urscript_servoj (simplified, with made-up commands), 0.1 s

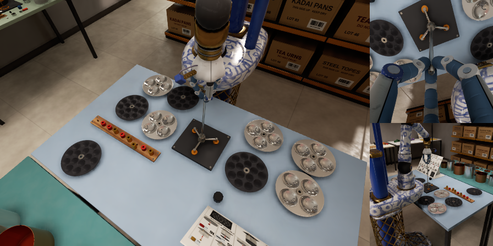R joints -40 10 -16 113 3 58 165, 407 163 1077, -1 0 -100, -80 -60 1, 3, tips 0 -10 147, 9 4 148, -7 3 146. Torso joints 585. Base. Camera 783 338 1515, -48 -33 -82, -53 85 -3
servoj([-0.6939, 0.1739, -0.2796, 1.9694, 0.0561, 1.0119, 2.8829])
rq_move(250)
set_thumb([0.000, -0.010, 0.147])
set_index([0.009, 0.004, 0.148])
set_middle([-0.007, 0.003, 0.146])
set_torso([0.585])
set_base([0.000, 0.000, 0.0000])

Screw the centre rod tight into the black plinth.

servoj([-0.6867, 0.1726, -0.2712, 1.9680, 0.0534, 1.0141, 2.8157])
rq_move(255)
set_thumb([0.000, -0.007, 0.146])
set_index([0.005, 0.003, 0.147])
set_middle([-0.005, 0.001, 0.145])
